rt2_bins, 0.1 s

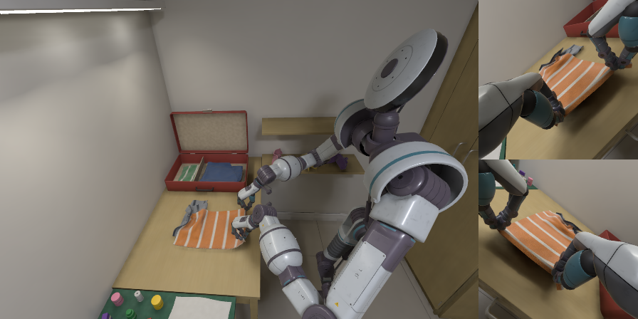R 535 -190 78, 2 0 -100, 99 14 2, 0, tips 19 49 153, 30 57 153, 6 64 155. L 542 6 79, 2 -1 -100, -97 24 -2, 0, tips 21 -49 153, 31 -60 154, 6 -63 154. Base. Camera 441 740 1056, 10 -82 -56, -99 -9 -6

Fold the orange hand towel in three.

0 125 128 125 128 128 128 255 128 128 128 128 128 128 128 128 128 125 128 125 128 129 128 255 128 128 128 128 128 128 128 128 128 128 128 128
